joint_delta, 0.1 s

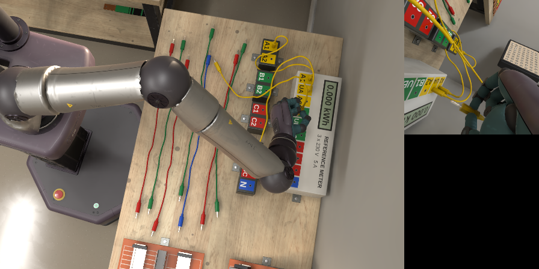R joints -13 68 -26 66 -88 -88 -32, 679 198 196, 60 69 -41, -78 61 -14, 0, tips 18 37 105, 19 56 108, 7 45 63, -10 43 55, -22 41 51. Torso joints 794. Base. Camera 540 -175 1435, -7 19 -98, 96 28 -2

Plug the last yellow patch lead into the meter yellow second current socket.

R521577592452611506441500t503524483i506476480m500500500r500500500l501499501 B500500500
